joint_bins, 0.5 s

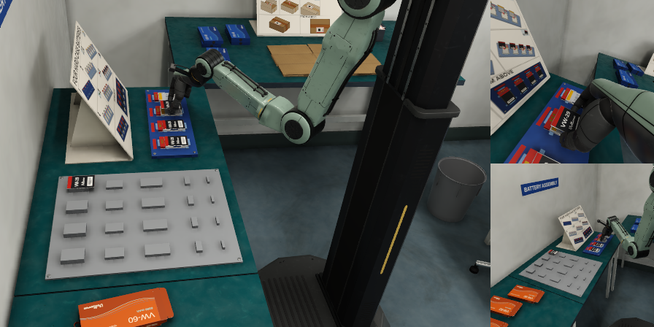R joints 49 8 98 -12 -66 49, 467 -449 38, 36 -1 -93, 0 -100 1, 32, tips 19 20 148, 19 90 150, 8 53 80, -13 50 71. Torso joints 672. Base. Camera 628 1054 911, -23 -77 -59, -97 21 9

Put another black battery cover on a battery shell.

127 127 122 125 136 131 36 128 128 128 128 128 128 128 128 128 128 128 128 128 128 128 128
